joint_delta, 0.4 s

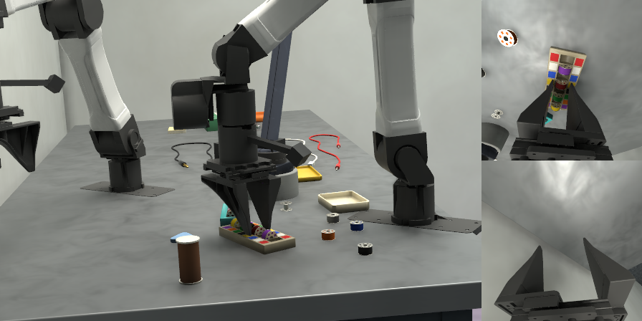R joints 12 24 75 81 90 11, 388 -220 921, 0 0 -100, -2 100 0, 75. L joints 48 3 124 53 90 -66, 255 141 826, 0 -1 -100, 91 -41 0, 30. Camera 1172 770 1137, -80 -57 -19, -57 82 -6

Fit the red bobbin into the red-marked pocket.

L500500500500501500488
